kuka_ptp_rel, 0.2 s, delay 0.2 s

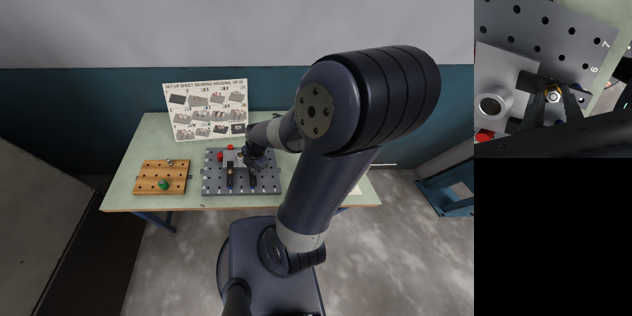R joints -14 20 116 -1 44 69, 360 76 101, 1 -1 -100, -81 -59 0, 29. Torso joints 530. Base. Head -1 55. Camera 12 152 694, 57 -1 -82, -2 -100 0

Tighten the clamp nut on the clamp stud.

PTP_REL {A1 0.08, A2 0.30, A3 -0.23, A4 0.30, A5 0.31, A6 -25.40}
